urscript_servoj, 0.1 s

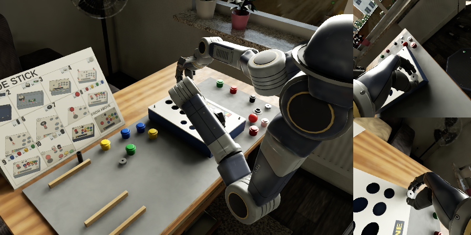R joints -44 65 93 61 -62 -41 -13, 620 -132 82, 0 0 -100, 98 -19 0, 20, tips 13 29 124, 23 65 125, 6 64 125, -10 40 63, -21 39 57. L joints 0 14 -14 94 40 -99 -70, 357 33 83, 0 1 -100, 7 100 1, 21, tips 16 -29 125, 23 -64 125, 6 -64 125, -10 -40 61, -21 -40 55. Torso joints 684. Base. Camera -35 630 715, 53 -58 -62, -73 -68 2
servoj([-0.7649, 1.1379, 1.6149, 1.0612, -1.0746, -0.7170, -0.2305]) # right
rq_move(201) # right
set_thumb([0.013, 0.029, 0.124]) # right
set_index([0.023, 0.065, 0.125]) # right
set_middle([0.006, 0.064, 0.125]) # right
set_ring([-0.010, 0.040, 0.063]) # right
set_little([-0.021, 0.039, 0.057]) # right
servoj([0.0038, 0.2485, -0.2460, 1.6360, 0.7050, -1.7273, -1.2287]) # left
rq_move(201) # left
set_thumb([0.016, -0.029, 0.125]) # left
set_index([0.023, -0.064, 0.125]) # left
set_middle([0.006, -0.064, 0.125]) # left
set_ring([-0.010, -0.040, 0.061]) # left
set_little([-0.021, -0.040, 0.055]) # left
set_torso([0.684])
set_base([0.000, 0.000, 0.0000])

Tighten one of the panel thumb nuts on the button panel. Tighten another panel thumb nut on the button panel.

servoj([-0.7042, 1.1067, 1.5696, 1.0773, -0.7587, -0.8371, -0.7025]) # right
rq_move(179) # right
set_thumb([0.013, 0.024, 0.124]) # right
set_index([0.023, 0.070, 0.125]) # right
set_middle([0.006, 0.070, 0.125]) # right
set_ring([-0.010, 0.040, 0.064]) # right
set_little([-0.021, 0.039, 0.058]) # right
servoj([-0.0110, 0.1055, -0.2330, 1.7952, 0.5582, -1.5395, -0.9094]) # left
rq_move(181) # left
set_thumb([0.016, -0.025, 0.123]) # left
set_index([0.023, -0.069, 0.125]) # left
set_middle([0.006, -0.069, 0.125]) # left
set_ring([-0.010, -0.040, 0.062]) # left
set_little([-0.021, -0.040, 0.056]) # left
